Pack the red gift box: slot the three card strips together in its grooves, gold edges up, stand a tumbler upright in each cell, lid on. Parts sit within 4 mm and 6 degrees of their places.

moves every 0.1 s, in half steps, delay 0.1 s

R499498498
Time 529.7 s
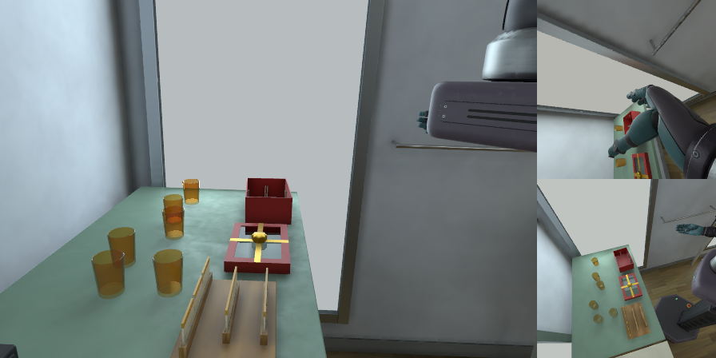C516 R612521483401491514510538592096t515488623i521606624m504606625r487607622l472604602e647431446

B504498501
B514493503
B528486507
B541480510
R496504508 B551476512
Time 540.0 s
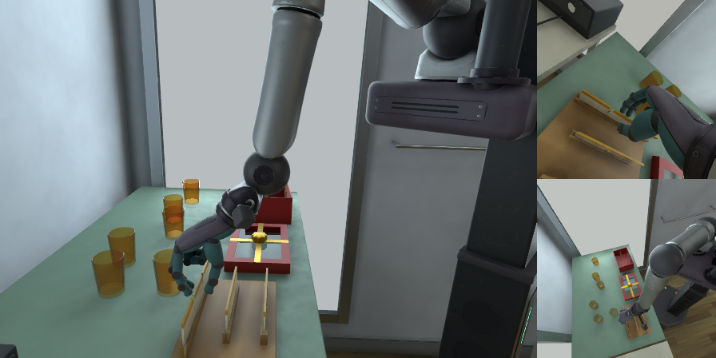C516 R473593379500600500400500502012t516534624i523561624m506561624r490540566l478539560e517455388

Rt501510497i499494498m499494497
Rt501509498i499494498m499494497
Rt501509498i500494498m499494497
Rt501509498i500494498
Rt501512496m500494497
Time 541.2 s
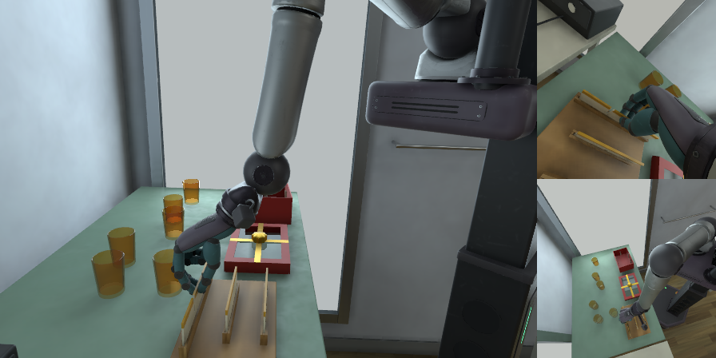C516 R473591379500600500400500502000t516543623i522556623m504556621r490540566l478539560e518451388

R505382508500498500500
R512384538499496498500
R518400571
R526432606500496496500
R529460626
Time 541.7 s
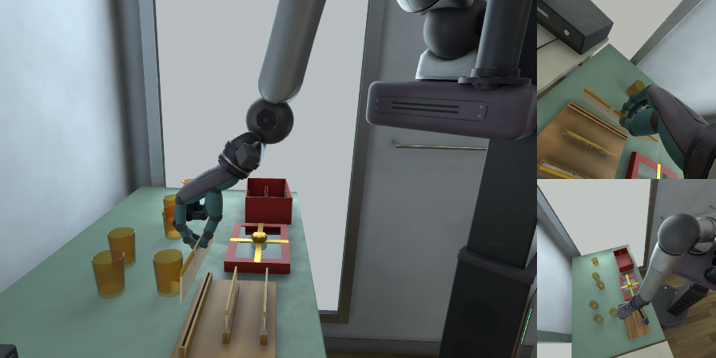C516 R475568389501600500400501500000t516543623i522556623m504555621r490540566l478539560e523430399

R532482634498496497500
R534494637
R534498637499498498500
R535498636499498498500
R535498636499496498500
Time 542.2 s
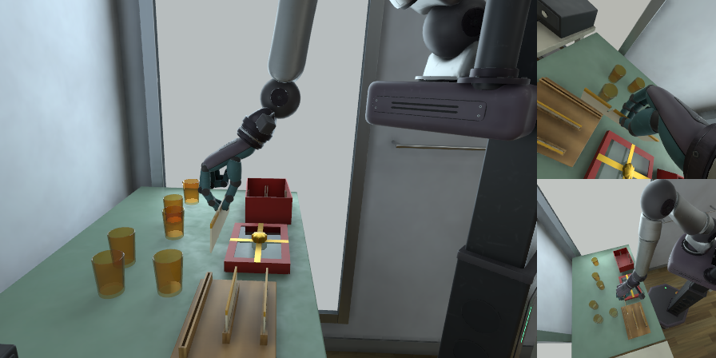C516 R481566415503600499400503498000t516543623i522556623m504555621r490540566l478539560e521426428

R534498637498496497500
R535498639
R534498637499498498500
R537498638499498498500
R535500636499498498500
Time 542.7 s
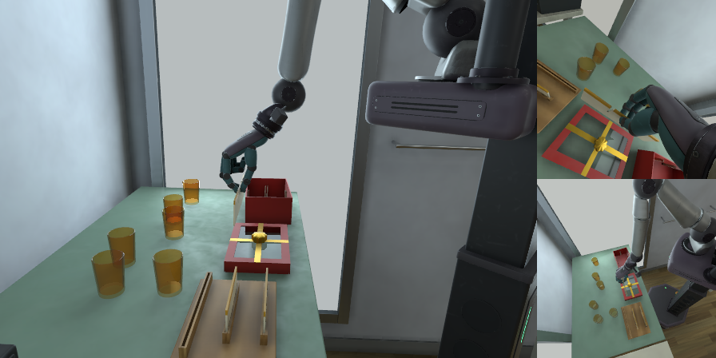C516 R488566444505600498400505496000t516543623i522556623m504555621r490540566l478539560e528426459

R535498639499498498500
R534498637499496498500
R534498637499496498500
R534500634
R535502627499498498500
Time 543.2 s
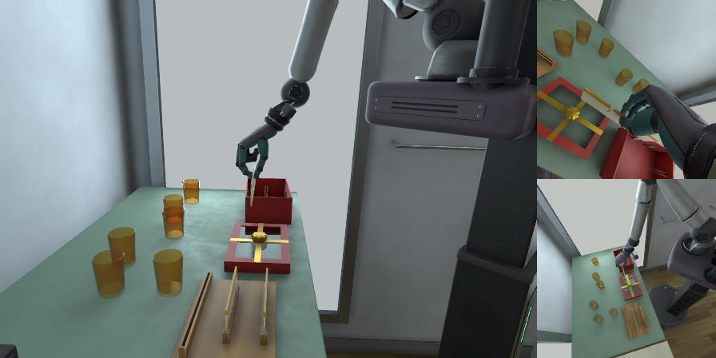C516 R495566473506600498400506493000t516543623i522556623m504555621r490540566l478539560e550430488

R533502621499498498500
R530506620
R530512627502498499500e695638597
R529518619
R524522596500498500500
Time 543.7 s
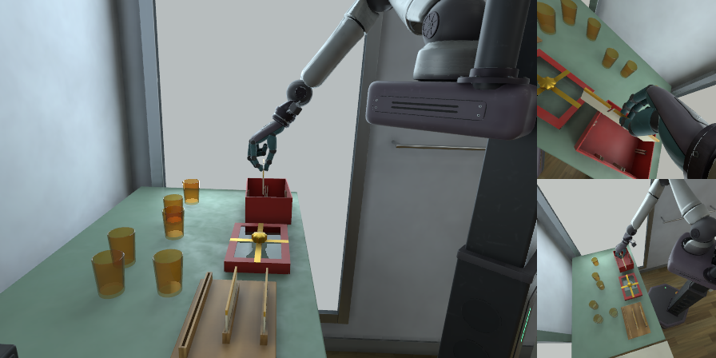C516 R501567500508600498401508492000t516543623i522556623m504555621r490540566l478539560e588453511

R517520560
R509512530
hold
hold
hold
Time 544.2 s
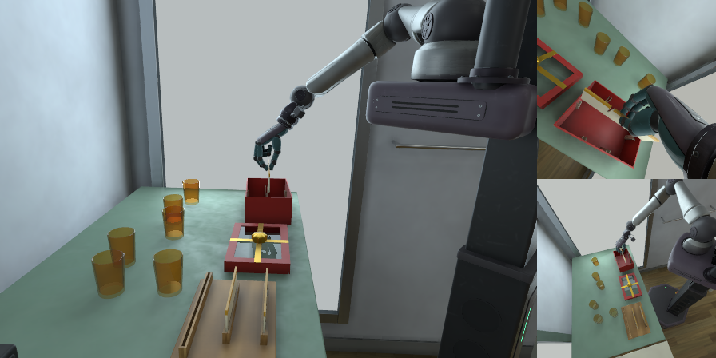C516 R504571510508600497401508491000t516543623i522556623m504555621r490540566l478539560e596462513

hold
hold
hold
R500498496
hold
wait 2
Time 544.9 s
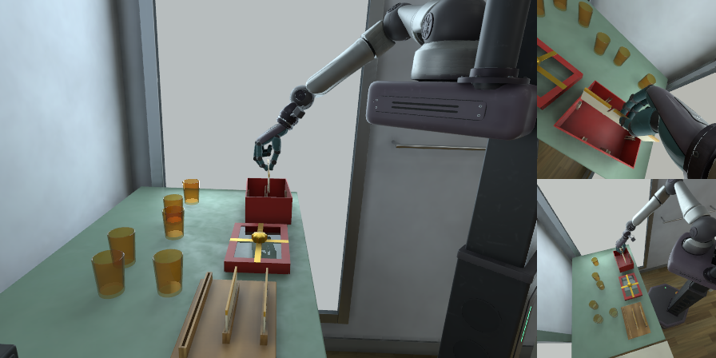C516 R504571510508600497401508491000t516543623i522556623m504555621r490540566l478539560e596462513

R501502497500498500500
R500508496501496502500
R500514496
R501518497
R501524497500498500500
R501528497
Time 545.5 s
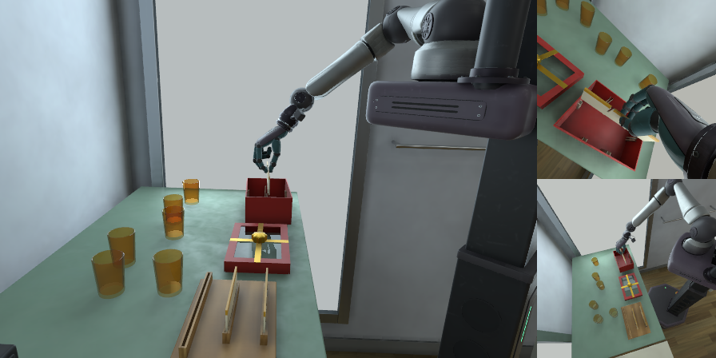C516 R504573510507600498401507489000t516543623i522556623m504555621r490540566l478539560e595465514

R499530498
R500530500
R502528499
R502528499
R502528499
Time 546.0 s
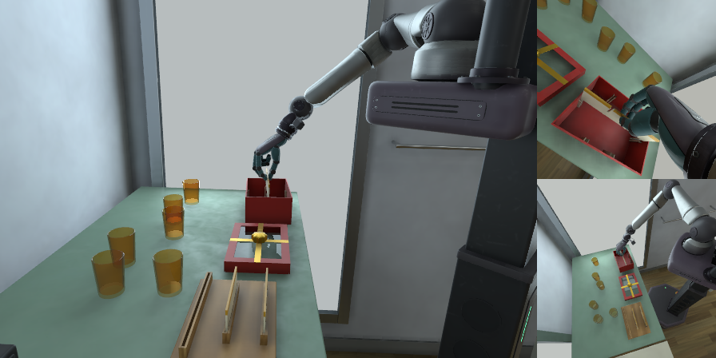C516 R503580510508600498401507489000t516543623i522556623m504555621r490540566l478539560e594470514

R502530499
R501536497
R501540497
R502542499
R502542499
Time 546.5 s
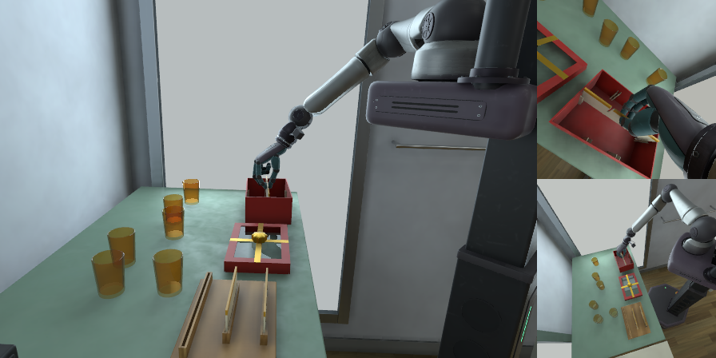C516 R503587510508600498401507489000t516543623i522556623m504555621r490540566l478539560e592476515

R502536499
R501528497
hold
hold
R502500499
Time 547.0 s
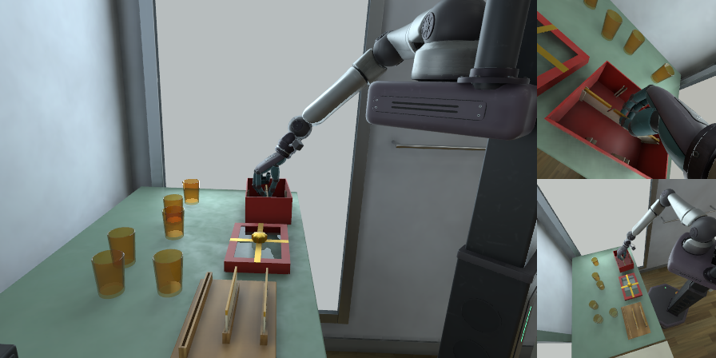C516 R503594510507600498401507489000t516543623i522556623m504555621r490540566l478539560e591480515

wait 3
Rt500505498i500495498m500496498
Rt500502499i500498499m500499499
Rt500499500i500501500m500501500
Rt500498500i500504501m500504501
Rt500496500i500505501m500505501
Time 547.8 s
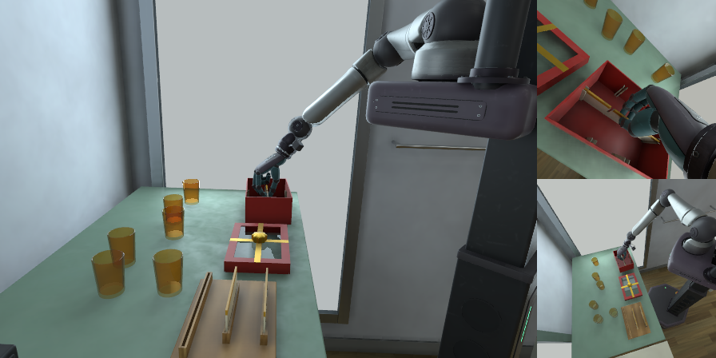C516 R503594510507600498401507489002t516541624i522558623m504557621r490540566l478539560e591480515

Rt500497500i500504500
Rt500492500i500502500m501502501
Rt499493501i501501501m501501502
Rt499494500i501501501m502502502
Rt499496500i501502501m502503502
